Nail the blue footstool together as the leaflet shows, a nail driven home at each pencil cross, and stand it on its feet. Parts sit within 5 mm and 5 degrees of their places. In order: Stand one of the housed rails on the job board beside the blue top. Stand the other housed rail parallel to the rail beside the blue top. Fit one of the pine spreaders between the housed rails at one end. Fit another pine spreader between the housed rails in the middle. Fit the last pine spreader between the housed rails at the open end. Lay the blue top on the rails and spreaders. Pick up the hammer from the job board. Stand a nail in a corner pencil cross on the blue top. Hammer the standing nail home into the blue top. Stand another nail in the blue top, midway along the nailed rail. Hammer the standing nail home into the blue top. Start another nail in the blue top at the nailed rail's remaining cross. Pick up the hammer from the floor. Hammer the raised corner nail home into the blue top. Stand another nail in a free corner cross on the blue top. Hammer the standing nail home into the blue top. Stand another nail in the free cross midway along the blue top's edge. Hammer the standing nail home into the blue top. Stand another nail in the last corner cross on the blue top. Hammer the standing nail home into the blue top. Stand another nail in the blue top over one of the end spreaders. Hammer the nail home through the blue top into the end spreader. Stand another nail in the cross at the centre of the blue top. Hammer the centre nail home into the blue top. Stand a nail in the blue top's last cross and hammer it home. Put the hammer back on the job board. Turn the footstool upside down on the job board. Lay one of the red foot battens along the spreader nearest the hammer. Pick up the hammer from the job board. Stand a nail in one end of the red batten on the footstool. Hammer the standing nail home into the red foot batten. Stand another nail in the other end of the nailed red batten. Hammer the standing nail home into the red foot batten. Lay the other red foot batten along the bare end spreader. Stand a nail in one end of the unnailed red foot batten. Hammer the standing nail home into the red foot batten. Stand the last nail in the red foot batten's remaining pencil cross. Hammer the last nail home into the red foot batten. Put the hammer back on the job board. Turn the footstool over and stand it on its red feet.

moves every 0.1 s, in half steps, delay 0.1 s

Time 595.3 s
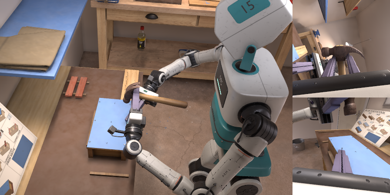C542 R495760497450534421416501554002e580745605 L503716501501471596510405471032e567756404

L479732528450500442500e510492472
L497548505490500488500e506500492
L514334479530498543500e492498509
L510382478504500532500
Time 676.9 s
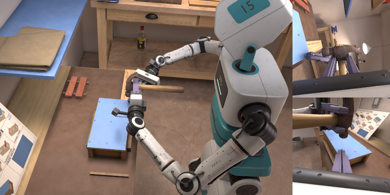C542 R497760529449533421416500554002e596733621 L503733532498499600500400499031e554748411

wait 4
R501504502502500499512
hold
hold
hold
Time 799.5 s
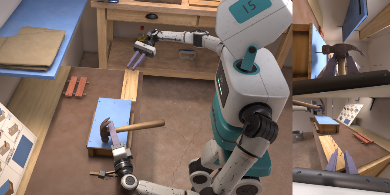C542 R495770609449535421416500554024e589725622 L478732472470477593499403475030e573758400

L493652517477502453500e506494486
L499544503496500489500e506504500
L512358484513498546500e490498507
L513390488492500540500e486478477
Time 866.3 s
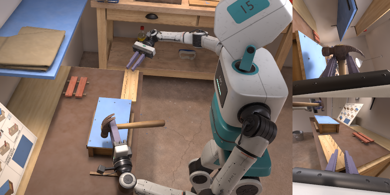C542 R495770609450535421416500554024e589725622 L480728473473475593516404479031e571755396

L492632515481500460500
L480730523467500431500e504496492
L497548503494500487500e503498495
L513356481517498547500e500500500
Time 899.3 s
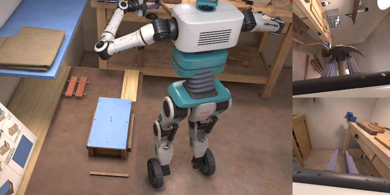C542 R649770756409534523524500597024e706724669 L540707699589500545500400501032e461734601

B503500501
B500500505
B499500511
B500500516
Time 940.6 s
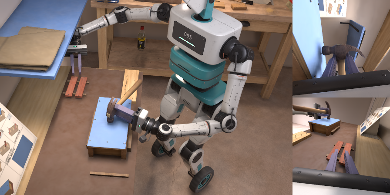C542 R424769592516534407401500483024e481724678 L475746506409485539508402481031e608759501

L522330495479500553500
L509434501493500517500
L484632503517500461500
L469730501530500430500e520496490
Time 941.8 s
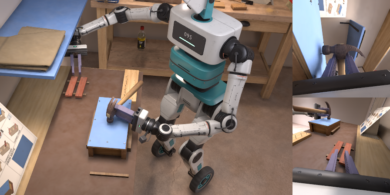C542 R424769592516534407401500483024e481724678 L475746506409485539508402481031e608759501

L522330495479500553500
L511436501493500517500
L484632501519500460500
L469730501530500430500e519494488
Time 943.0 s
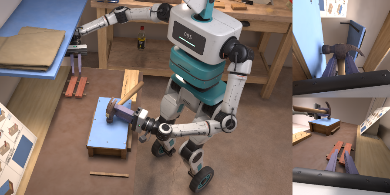C542 R424769592516534407401500483024e481724678 L475746506409485539508402481030e608759501

L520378502468502519500e516468453
L512492513470502464500
L508550504483498461500
L503520497496498487500
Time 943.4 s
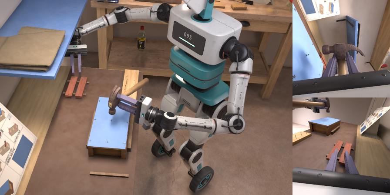C542 R424769592516534407401500483024e481724678 L478737507409499541501400500030e613748488

L500500500
hold
hold
hold
L541468497456498520500
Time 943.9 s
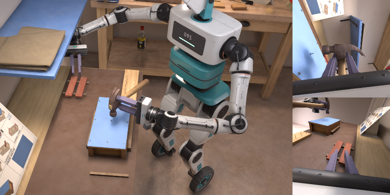C542 R423769592516534407401500483024e481724678 L478737507409500541500400499030e613748488

L578444496413498542500
L579444498396498550500
L557458501396500550500e544504507
L544466501397500547500
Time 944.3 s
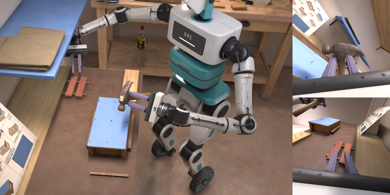C542 R424769592516534407401500483024e481724678 L491728506409498541527422557030e626748488

L537470499405498545500
L523482499442498529500
L506492500480500510511
hold
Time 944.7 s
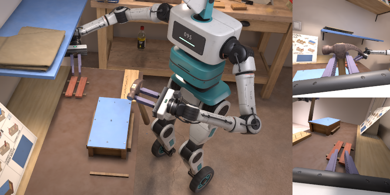C542 R424769592516534407401500483024e481724678 L498723506409497541540473587030e629750490

hold
L503498501
hold
hold
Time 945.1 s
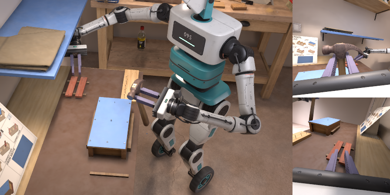C542 R423769592516534407401500483024e481724678 L498723506409497541540473587030e629750490

hold
hold
L500498500498500501460
L501498502500500500460
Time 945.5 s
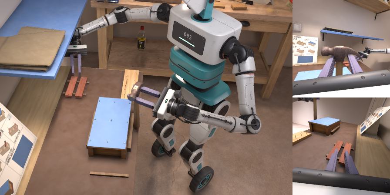C542 R423769592516534407401500483024e481724678 L498723506409497541540473587041e629750490

L500498500500500500460
L501496502500500500462
hold
L500498500
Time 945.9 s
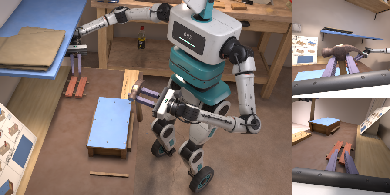C542 R423769592516534407401500483024e481724678 L498723506409498541540473587031e629750490

L497500499508500498500
L484510501544500480500
L467520502582502461500
L457528503599502454500e472484484
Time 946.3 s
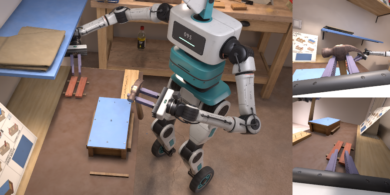C542 R424769592516534407401500483024e481724678 L495725506409498541536449578031e626749489

L451532503602502451500
L435546502602502451500
L423552503595502455500
L447536504558500471500
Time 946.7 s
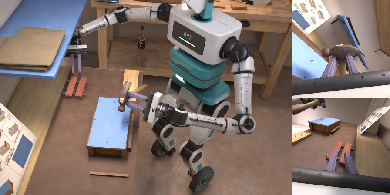C542 R424769592516534407401500483024e481724678 L482734506409499542508402516031e615748488

L482510502
hold
hold
L497454499503502535500
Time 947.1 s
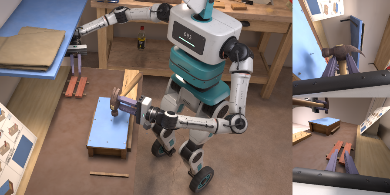C542 R424769592516534407401500483024e481724678 L478737507409500541500400500031e613748488

L498412494507504567500
L501432491507502556500
L501480496505498522500
L485612500517498467500e518504498
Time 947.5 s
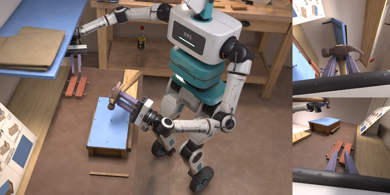C542 R423770592516534407401500483024e481724678 L477725505415468543533406496031e604760503

L470738503531500425500e526494483
L489600499514500470500e510500497
L518368498480498542500e489502506
L523330499475500554500
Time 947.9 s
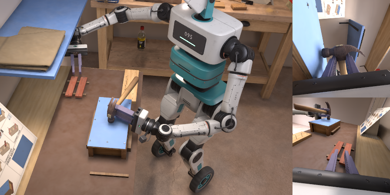C542 R424769592516534407401500483024e481724678 L475745506410482540514402487031e606761503

L515402501
L490600503511502467500
L468738500531500425500e523496486
L489598499514500472500e512500498
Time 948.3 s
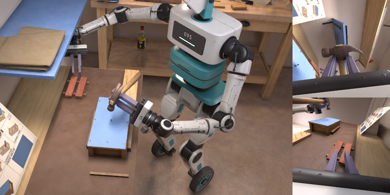C542 R423769592516534407401500483024e481724678 L475743506410482541514402489031e607760501

L519368500480498542500e490502507
L523330499475500554500
L515400500488500527500
L489600504512500467500
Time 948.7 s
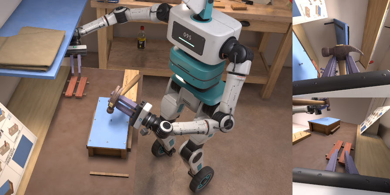C542 R423770592516534407401500483024e481724678 L477726505415468542533406496031e604760503

L467736502531500425500e523496486
L489598499512500473500e511500496
L520368496478498543500e491502505
L522330497477500553500e483502505
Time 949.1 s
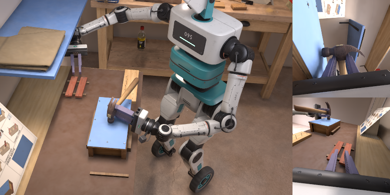C542 R424769592516534407401500483024e481724678 L475745506410482540514402488031e606761503

L513398502490500526500e489494497
L490598503513500469500e517498495
L468736500529500426500e522496489
L489600499512500471500e510502499
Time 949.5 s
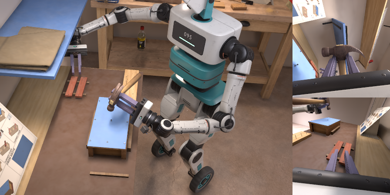C542 R423769592516534407401500483024e481724678 L475743506410482540515402488031e607760501

L518368498480498542500e490502507
L523328499475500554500e483502505
L515398500488500527500
L490600503513500469500
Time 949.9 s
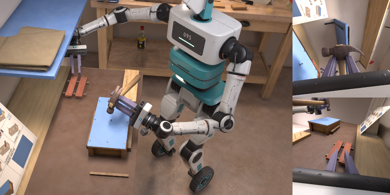C542 R423770592516534407401500483024e481724678 L477726506415469542533406496031e605760502

L469738501531500427500e522494489
L488600502512500471500
L518366496477498541500
L523328499475500554500
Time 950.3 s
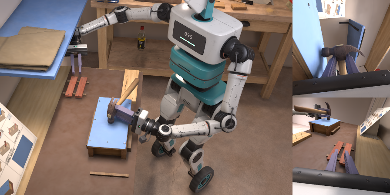C542 R424769592516534407401500483024e481724678 L475745506410483540513402488031e606761503

L515400500490500526500
L489600504513500469500e520498490
L469736501531500427500e524494482
L489598499512500471500e511500496
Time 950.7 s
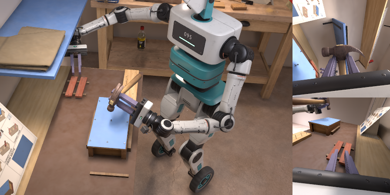C542 R424769592516534407401500483024e481724678 L475743506410482540514402489031e607760501

L520366498478498543500e490502507
L523328499475500554500
L513400500489500525500
L489598504513500469500
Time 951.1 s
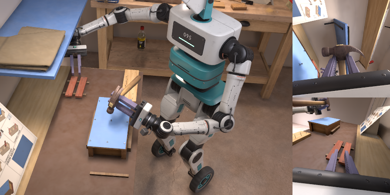C542 R423769592516534407401500483024e481724678 L477726506415469542532406496031e605760502

L468736500531500427500e522496489
L490600501512500471500e511500496
L520366496478498543500e490500503
L522328497475500552500
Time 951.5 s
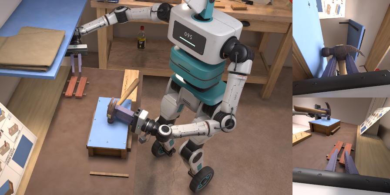C542 R424769592516534407401500483024e481724678 L475745506410482540514402488031e606761503

L513400500
L490598503513500469500
L469736501531500427500e522496489
L488598502512500471500e511500496
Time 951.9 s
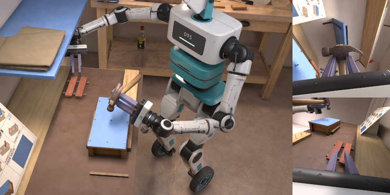C542 R424769592516534407401500483024e481724678 L475743506410482540514402488031e607760502

L518368498479498538500e492500501
L521362502472500524500e513474462
L514462510480500469500e541422403
L509550508491498451500e545422410
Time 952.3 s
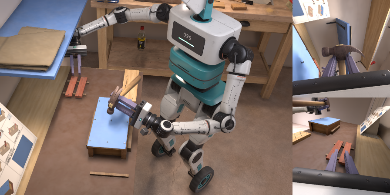C542 R423769592516534407401500483024e481724678 L477731506411483542518402498031e610753493

L503528497498498475500e520458458
L500502500
hold
hold
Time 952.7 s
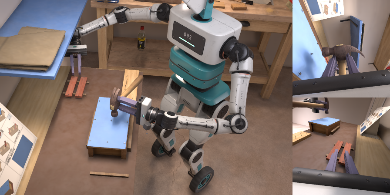C542 R423769592516534407401500483024e481724678 L477737507409500542500400500031e613748488

hold
L498452501506502534500
L501414496514504565500
L501438491514500550500
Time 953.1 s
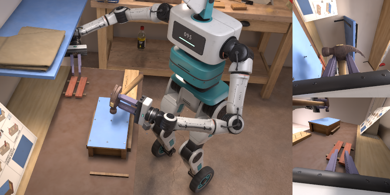C542 R424769592516534407401500483024e481724678 L478728506413477543523403495031e607757498

L498492494509498516500
L482626502518500463500
L470738505530500428500e522496485
L494576500510498478500
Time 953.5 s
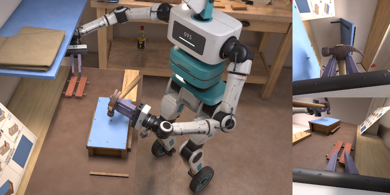C542 R424769592516534407401500483024e481724678 L474747506410483540509402480031e607760502

L520364496477498541500
L522330497477500553500
L511420503490500522500e491494497
L486616502516500465500e519498494
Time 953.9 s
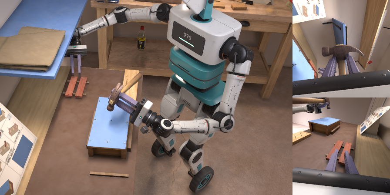C542 R424769592516534407401500483024e481724678 L477727506414470541530405492031e605760502

L469736501532500429500e519494488
L492576501510500480500
L523364499476498543500
L522330497476500552500
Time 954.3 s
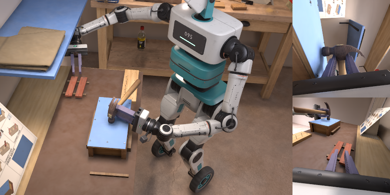C542 R423770592516534407401500483024e481724678 L476738506412475540522403487031e607761504

L511418501490500520500e491492490
L487616504516502464500e519496488
L468734500531500427500e520494485
L492574501509500481500e508500499
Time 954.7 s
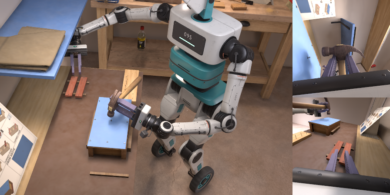C542 R424769592516534407401500483024e481724678 L474747506409484539508402480032e607760501

L521364500477498545500e488504510
L523330499477500553500
L513416500490500522500
L486616502516500464500
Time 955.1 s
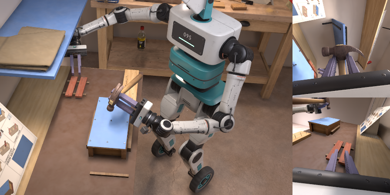C542 R424769592516534407401500483024e481724678 L477727506414469541531405492031e605760503

L468734500531500427500e520494485
L492572502510500480500e509498495
L523364499476498543500e490502507
L523330499477500553500e480504510
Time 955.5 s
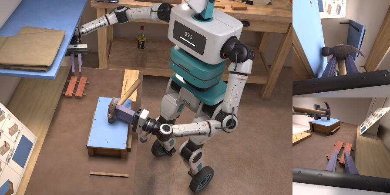C542 R423770592516534407401500483024e481724678 L476738506411476540521403487031e607761503

L513416500490500522500
L486616502514502464500
L468734500531500427500e519494486
L492572501510500480500e510500497
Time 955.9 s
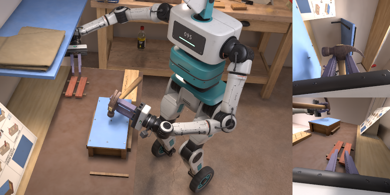C542 R424769592516534407401500483024e481724678 L474747506409485539508402480032e607760501

L523364499477498545500e490504507
L523330499477500553500
L513414502490500522500
L487614504514500464500
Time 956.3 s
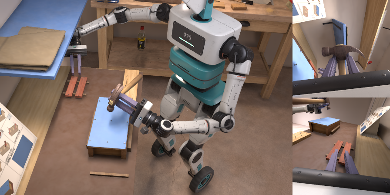C542 R424769592516534407401500483024e481724678 L478727506414469541530405492031e605760502

L468734500531500427500e517496488
L492572501510500480500e508500498
L521362500477498545500e490502507
L523330499478500555500
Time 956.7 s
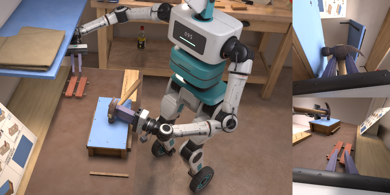C542 R423770592516534407401500483024e481724678 L476738506411476540521403487031e607761503

L513416500490500522500
L487616504514500464500
L468734500531500427500e519494486
L492574501510500480500e507498496
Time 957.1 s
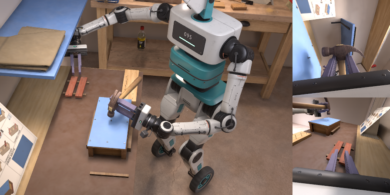C542 R424769592516534407401500483024e481724678 L474747506409485539508402480032e607760502

L522364497477498545500e490502507
L523330499477500553500
L513416500490500522500
L487614504514502464500
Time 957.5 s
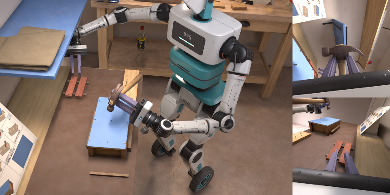C542 R424769592516534407401500483024e481724678 L477727506414469541530405492031e605760502

L469734501531500427500e519496486
L492572501510500480500e510502497
L523368499475498541500e494500502
L520368502469502522500
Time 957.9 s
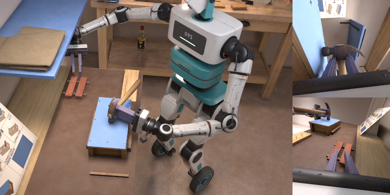C542 R423770592516534407401500483024e481724678 L476739506411477540520403488031e607760502

L512472511473502467500
L510546505485498454500
L505520496
hold
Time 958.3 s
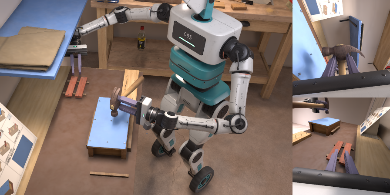C542 R423769592516534407401500483024e481724678 L478738506409500541500400500031e613748487

hold
hold
hold
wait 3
L497454499508502533500
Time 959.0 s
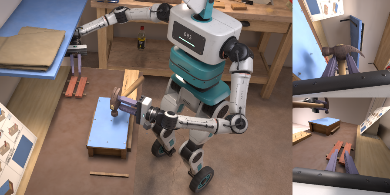C542 R423769592516534407401500483024e481724678 L478737507409500542500400500031e613748488

L498416494518504564500
L502438493516500551500
L501492496509498516500
L484628501520500462500e520502496
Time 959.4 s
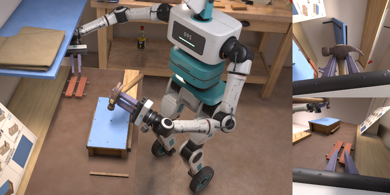C542 R423770592516534407401500483024e481724678 L477726506415468541531405491031e605760503

L470738503531500425500e521492481
L492576501510500478500e508500498
L520364498478498543500e490504507
L522330497480500555500e480506510
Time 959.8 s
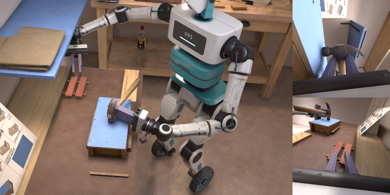C542 R424769592516534407401500483024e481724678 L476745506410482539513402483031e607761503

L513420502490500522500
L487616504514500466500
L467736502531500427500e518496490
L492574501510500478500e508498498
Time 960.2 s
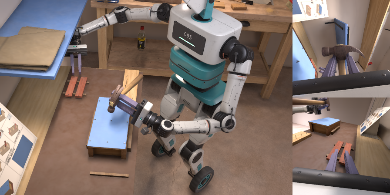C542 R423769592516534407401500483024e481724678 L475745506410483539511402482031e607760502

L522364497476498543500e489502506
L522330497477500553500e479504507
L511418501492500521500e488494495
L487614504516502464500e517496493
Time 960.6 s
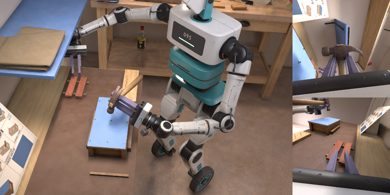C542 R423770592516534407401500483024e481724678 L477727506414468541530405490031e605760502

L469734501530500428500e519494488
L492576501508500479500e508502499
L521362500478498543500e490504507
L522330497477500553500e482504508
